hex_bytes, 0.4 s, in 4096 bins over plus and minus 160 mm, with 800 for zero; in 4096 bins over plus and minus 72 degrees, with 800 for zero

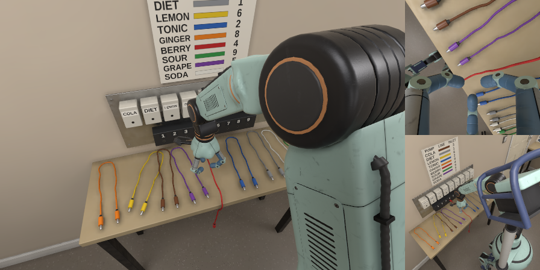R 11 556 413, 3 100 -1, 63 -1 78, 30, tips 0 -23 133, 20 12 133, -20 12 133. Base. Camera 1515, 0 69 72, 100 0 0

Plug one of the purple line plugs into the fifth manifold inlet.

76176292682C79AA4EC8E800800800800800800800800800800800800
